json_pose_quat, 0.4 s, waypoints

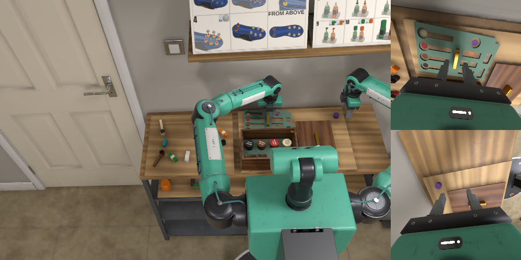R 633 -332 156, 0 0 -100, -100 2 0, 53. L 691 11 82, 0 0 -100, -8 -100 0, 34. Base. Camera -534 214 1637, 59 8 -80, 1 -100 -9
{"right": {"position": [0.633, -0.332, 0.156], "rotation": [0.000, 0.701, -0.714, -0.002], "gripper": 0.053}, "left": {"position": [0.691, 0.011, 0.082], "rotation": [0.001, -0.999, 0.040, -0.001], "gripper": 0.034}, "base": [0.000, 0.000, 0.000]}

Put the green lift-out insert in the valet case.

{"right": {"rotation": [0.001, 0.701, -0.714, -0.002]}, "left": {"position": [0.691, 0.010, 0.040], "rotation": [0.001, -0.999, 0.041, -0.001]}}
